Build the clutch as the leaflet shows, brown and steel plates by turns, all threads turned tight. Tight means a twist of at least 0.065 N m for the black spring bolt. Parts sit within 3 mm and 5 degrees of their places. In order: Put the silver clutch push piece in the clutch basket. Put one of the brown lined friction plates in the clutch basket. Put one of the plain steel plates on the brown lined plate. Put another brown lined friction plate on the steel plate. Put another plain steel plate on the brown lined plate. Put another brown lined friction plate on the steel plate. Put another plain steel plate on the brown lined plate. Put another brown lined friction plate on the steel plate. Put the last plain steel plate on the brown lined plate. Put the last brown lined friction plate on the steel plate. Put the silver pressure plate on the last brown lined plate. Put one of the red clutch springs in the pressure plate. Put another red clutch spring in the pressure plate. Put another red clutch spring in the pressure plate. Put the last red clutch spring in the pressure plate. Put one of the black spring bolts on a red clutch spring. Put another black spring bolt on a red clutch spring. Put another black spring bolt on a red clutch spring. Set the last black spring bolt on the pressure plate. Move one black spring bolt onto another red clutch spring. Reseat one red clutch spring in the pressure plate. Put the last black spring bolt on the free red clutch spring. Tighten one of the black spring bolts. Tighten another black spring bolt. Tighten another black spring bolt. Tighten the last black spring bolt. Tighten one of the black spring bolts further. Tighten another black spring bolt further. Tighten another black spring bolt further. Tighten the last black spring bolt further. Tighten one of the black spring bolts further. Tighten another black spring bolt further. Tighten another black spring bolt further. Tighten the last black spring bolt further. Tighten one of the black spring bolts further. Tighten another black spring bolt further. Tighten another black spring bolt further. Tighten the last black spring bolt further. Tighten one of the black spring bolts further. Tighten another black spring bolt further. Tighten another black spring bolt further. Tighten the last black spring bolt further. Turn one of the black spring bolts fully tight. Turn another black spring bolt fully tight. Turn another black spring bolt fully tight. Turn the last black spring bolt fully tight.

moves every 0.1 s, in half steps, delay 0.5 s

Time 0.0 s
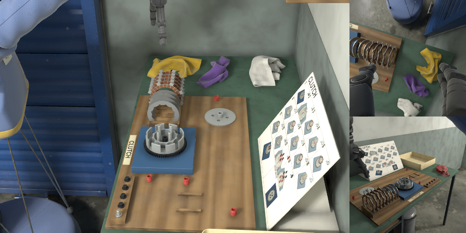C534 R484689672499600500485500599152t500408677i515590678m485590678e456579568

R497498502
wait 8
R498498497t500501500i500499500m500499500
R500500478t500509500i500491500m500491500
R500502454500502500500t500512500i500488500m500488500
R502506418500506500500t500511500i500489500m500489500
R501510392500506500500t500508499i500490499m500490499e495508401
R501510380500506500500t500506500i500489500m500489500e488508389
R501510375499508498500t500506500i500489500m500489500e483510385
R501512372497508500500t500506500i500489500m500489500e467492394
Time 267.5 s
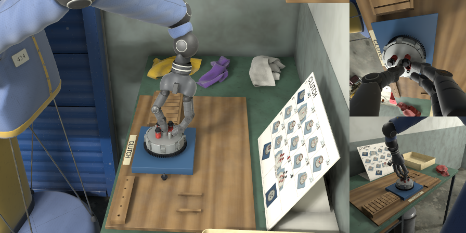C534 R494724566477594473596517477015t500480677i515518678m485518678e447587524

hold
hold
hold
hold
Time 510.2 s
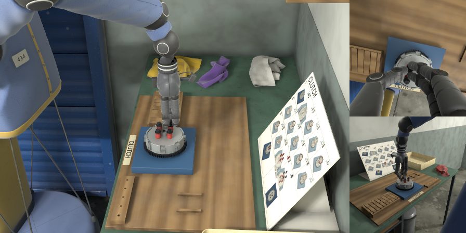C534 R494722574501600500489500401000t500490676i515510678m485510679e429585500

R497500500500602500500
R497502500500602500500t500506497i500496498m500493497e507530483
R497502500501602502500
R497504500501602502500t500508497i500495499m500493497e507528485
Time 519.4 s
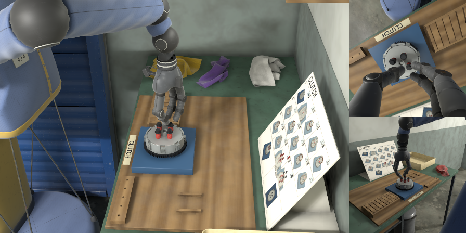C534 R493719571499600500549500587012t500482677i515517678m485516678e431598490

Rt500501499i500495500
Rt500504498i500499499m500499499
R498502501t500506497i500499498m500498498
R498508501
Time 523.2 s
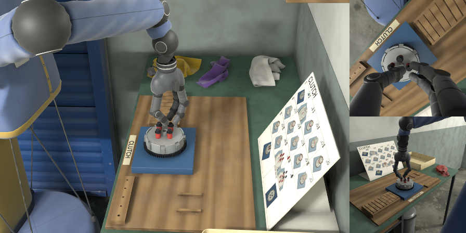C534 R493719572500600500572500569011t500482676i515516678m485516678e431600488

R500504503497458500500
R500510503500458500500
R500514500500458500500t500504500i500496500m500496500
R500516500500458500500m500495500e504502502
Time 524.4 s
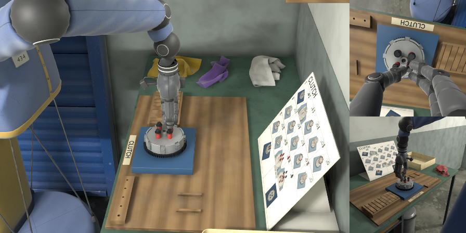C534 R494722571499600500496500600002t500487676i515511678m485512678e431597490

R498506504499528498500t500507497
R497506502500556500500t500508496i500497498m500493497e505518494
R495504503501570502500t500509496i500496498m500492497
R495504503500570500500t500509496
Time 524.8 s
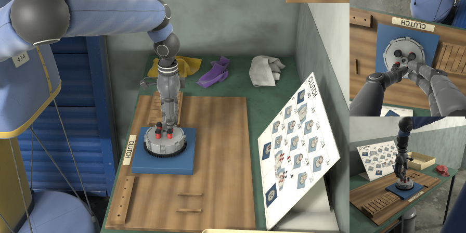C534 R494722571500600500496500600000t500489676i515508677m485512678e431598490

R498504504500546500500m500491497
R498504504
hold
hold
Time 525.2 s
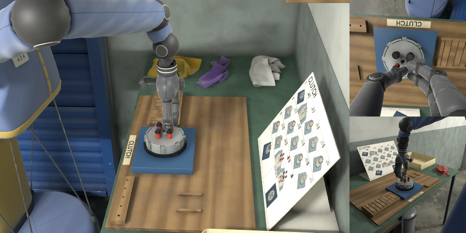C534 R493723571500600500521500598000t500490675i515505676m485510677e432600489

R496506505500520500500e504506499
R496508505500538500500
R496508505498530501500
hold
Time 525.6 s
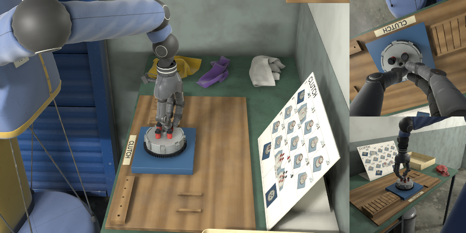C534 R493723571500600500546500589000t500490675i515503674m485509677e432601488

hold
R497508507501520502500
R496508508503536500500
R496508508503530500500
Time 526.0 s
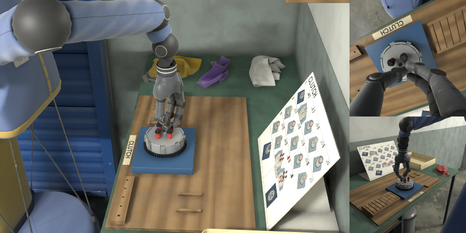C534 R493723571500600500559500581000t500490675i515502674m485508677e433602488

hold
hold
hold
R497510509498520501500e508508504
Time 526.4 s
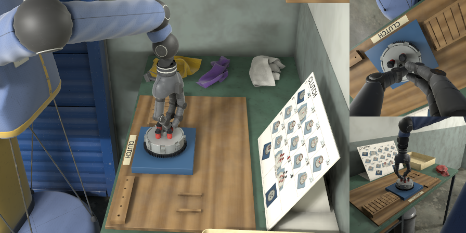C534 R493723571500600500568500574000t500490675i515502674m485507676e433603488

R496510512498536501500e509510503
R496510512501528502500e507512500
Re505512497
R497508509501502502500
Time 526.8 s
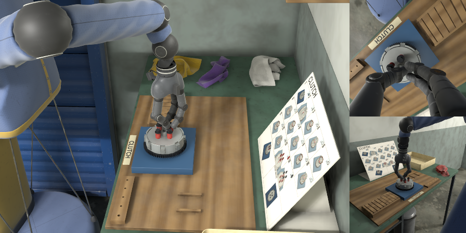C534 R493723571500600500574500567000t500490675i515501673m485507676e433603487

hold
R497506509i500503502m500496499
R497498507t500506498i500506503m500499500
R498486504501498502500t500498500i500512504m500506502
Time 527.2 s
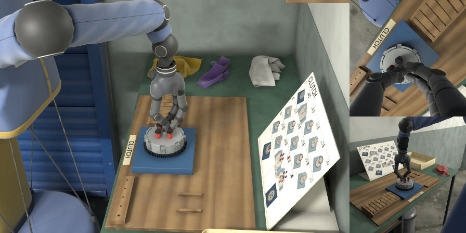C534 R493723572500600500584500554000t500489675i515500673m485505675e433603488

R498480504500490500500t500493501i500515504m500510502
R499476506500482500500t500492501i500515504m500511502
R498478504500476500500i500511503
R500482500500476500500t500498500i500504501m500503500
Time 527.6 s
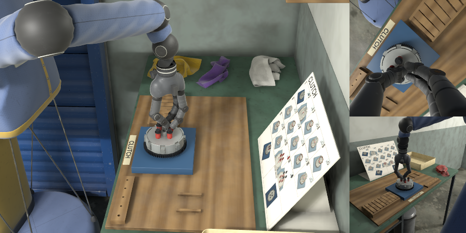C534 R493723571500600500584500554000t500489675i515501673m485506676e433603488

R500486500500476500500
R500492500500476500500i500499500
R500494503500474500500e497494502
R498496501500474500500
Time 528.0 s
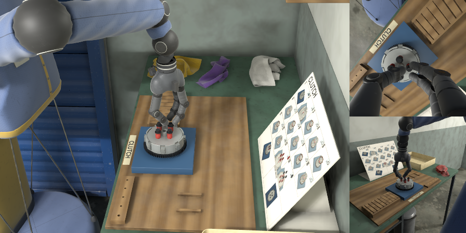C534 R493719572500600500578500563011t500482676i515516678m485516678e432601488

R500500503500474500500
R498506501500476500500
R500512503498476501500
R500514503500476500500t500503500i500496500m500497500
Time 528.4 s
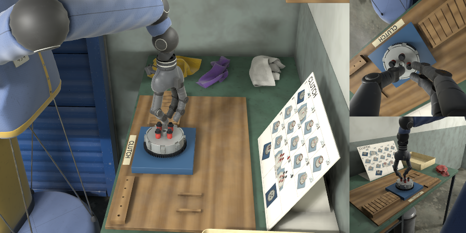C534 R493718572500600500566500576012t500482676i515517678m485516678e431600488

R500514503500474500500t500504500i500495500m500496500
R500510500499476498500i500495500e503502500
R498506501499486498500t500504500i500495500m500496500e502498503
Rt500504500i500495500m500496500
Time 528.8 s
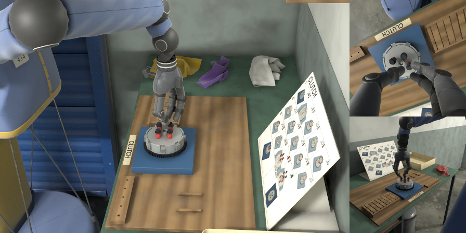C534 R493719571499600500551500586012t500482676i515516678m485516678e431599489

R500498503500500500500t500504501i500495500m500499501
Rt500504501m500501500
Rt500501499i500498499m500498499
R498504501t500504497i500496498m500495498
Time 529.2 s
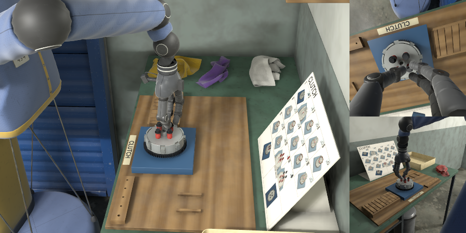C534 R493722571500600500537500593003t500486676i515511678m485513678e432599489

R500508503500506500500t500507496i500494497m500493497
R498506504500530500500i500494497m500493497
R498504504500556500500t500507497m500494498
R496504505500570500500t500509496i500495497m500493497e504520492
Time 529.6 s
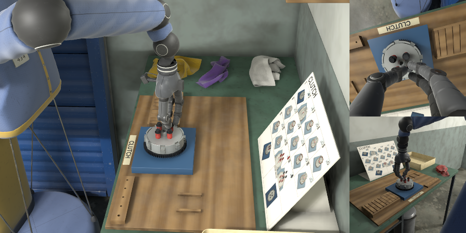C534 R493722571500600500537500593000t500489677i515508679m485513678e432599489

R496504505500568500500i500494497m500492497
R498502504500546500500
hold
hold
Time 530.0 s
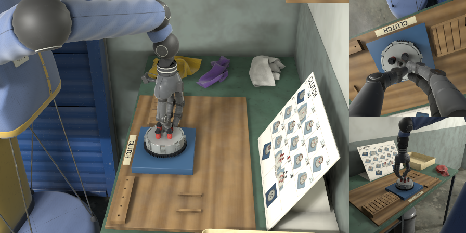C534 R493723571500600500554500584000t500490676i515505677m485511677e433602488

hold
R500496503t500508496i500497498m500493497
R500490503500494500500t500502499i500503500m500498499
R501482502500460500500t500495500i500510501m500504500e493484505
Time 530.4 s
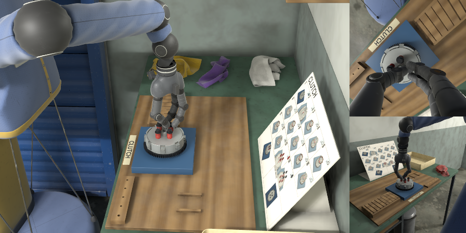C534 R493723572500600500578500562000t500490676i515504677m485511677e433603488

R501474502499424498500t500492501i500512502m500505501e490472510
R502472503499404498500t500492501i500512502m500504500e489468512
R501478502497398500500t500496501i500506501e491474511
R503482500498398501500i500502500e492478510
R503488500498400501500e494480509
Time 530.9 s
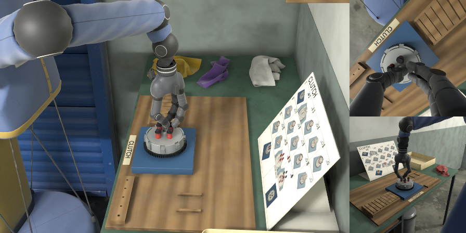C534 R493722572499600500575500566000t500489676i515505676m485512678e432602488

R504492502500400500500e494480509
R501496502500400500500e494482509
R500496500499400498500
R500496497499400498500
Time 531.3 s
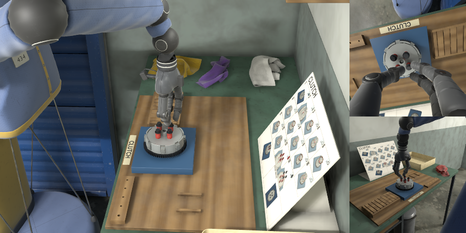C534 R493718571500600500517500599012t500482676i515517678m485516678e430596491

R501498494498400501500e493482507
R500498493498400501500
R499496491499400498500e489480505
R498496490499400498500e487482502
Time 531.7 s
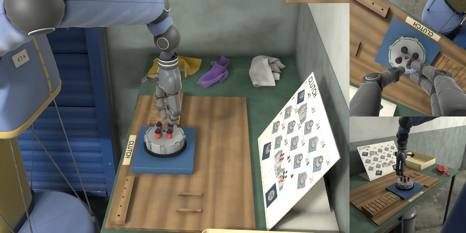C534 R494717571500600500448500585012t500482677i515517678m485517678e428591493

R498496487500400500500e486482505
R498498490500400500500e488484504
R498498490500400500500e488482504
R496496491499400498500e487482506
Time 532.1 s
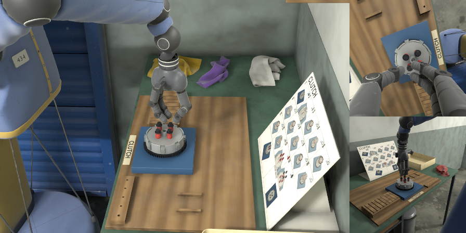C534 R495717570500600500404500529012t500482677i515517678m485517678e427587495

R494496492499400498500e489482508
R494498495497398500500e490482510
R495498496498398501500e494482512
R494504499498400501500
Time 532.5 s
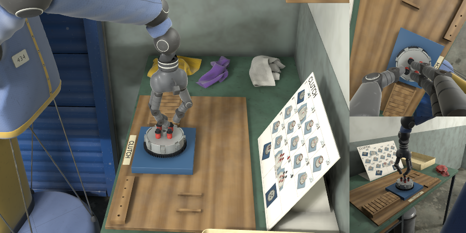C534 R494717567500600500409500459012t500482677i515517678m485517678e424582496

R496504501500400500500e498484514
R494510502500398500500
R494514502500396500500t500503500i500498500m500498500
R496518501500398500500t500505500i500495500m500495500e504490519
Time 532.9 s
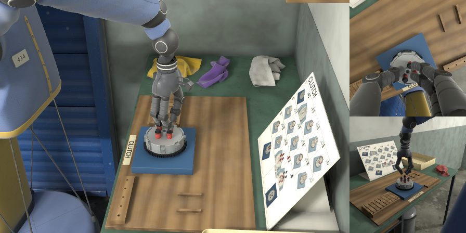C534 R494717565500600500459500409012t500482677i515517678m485517678e421577499

R497514500499398498500t500505500
R496508501499422498500t500505500i500495500m500495500
R496502501500458500500t500505500i500495500m500495500
Rt500505500i500495500m500495500
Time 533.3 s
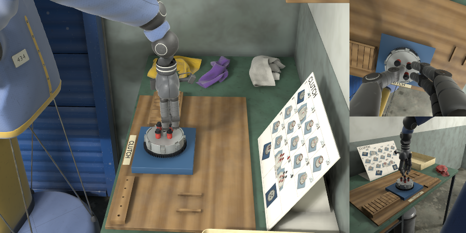C534 R493719564500600500531501405012t500482677i515517678m485517678e421574502

Rt500502499i500498499m500498499
Rt500506497i500495498m500496498
R500500503500524500500t500510495i500492496m500493496e511530473
R501500504500562500500t500508496i500494497m500494497e519562443
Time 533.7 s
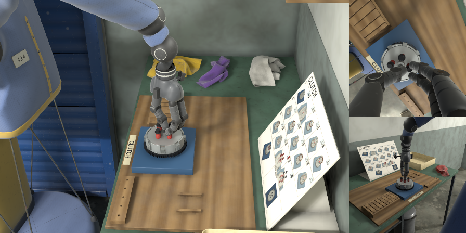C534 R492722564500600500580500441001t500488677i515512678m485512678e421572506

R502500503500590500500t500509496i500492497m500492497
R502500503500602500500t500510496m500491497
R502498503500604500500t500511495i500491496m500491496
R502500503500606500500t500512495
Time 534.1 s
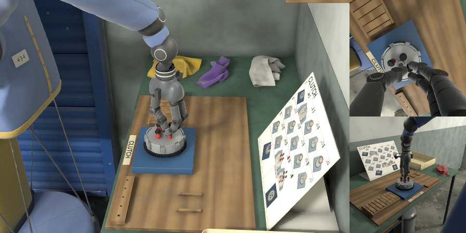C534 R492722564500600501581501441000t500489677i515511679m485511678e421573504

R501500502500606500500t500510496m500492497e509528481
R503498500500604500500i500492497
R503500500502604499500e505526482
R502500499502602499500
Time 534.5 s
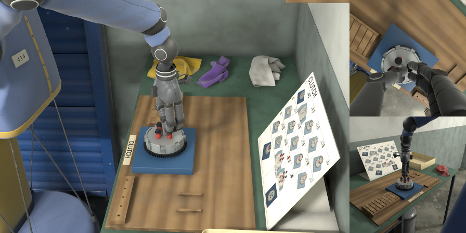C534 R493722564500600500531500405000t500489676i515511678m485511678e424583496

R502502499500602500500
R499502498500602500500e509530481
R499504498500602500500
R499506498500604500500e505528482
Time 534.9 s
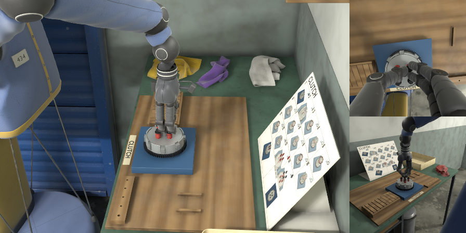C534 R494722564500600500457500410000t500489676i515511678m485511678e425587492

R498506497500604500500
R496508498500604500500e505528482
R494506499500602500500e503526481
R493504500500602500500t500510495i500492496m500492496
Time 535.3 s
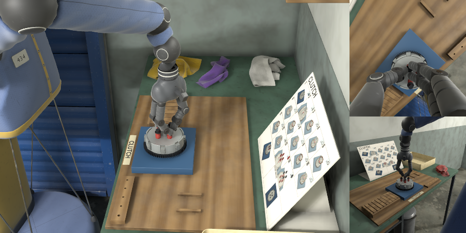C534 R494722564500600500408500462000t500489677i515510678m485511678e426592489

R493504500500602500500e503528483
R493502500500604500500
R492502503500602500500e502522486
R492502503500598500500e504522488
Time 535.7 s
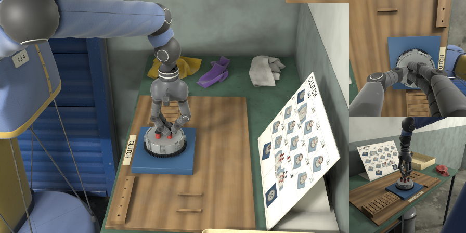C534 R495722563500600500406500535000t500490676i515509678m485509678e427597486

R493502505500598500500e505522489
R493502505500598500500e505524489
R493502505500598500500e505524489
R496502505501598502500e505522489
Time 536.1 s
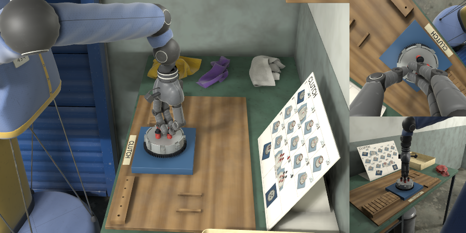C534 R494722562500600500454500589000t500490675i515509678m485509678e427601483

R497502507501596502500t500510496
R499498506500566500500t500507497i500498499m500493498e502506496
R498492504500530500500t500499500i500506501m500500499e496486505
R501486504500492500500t500493501i500512503m500505500e490464514
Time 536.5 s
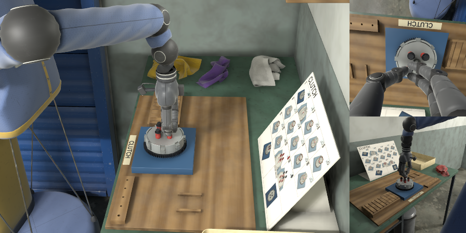C534 R493723562500600500523500597000t500491675i515507677m485510678e427605481

R501480504500468500500t500491501i500513503m500506500e489464515
R500476503499456498500t500492501i500513503m500505500
R498480501499454498500t500496501i500505501m500503501
R500484500500454500500i500501500m500501500
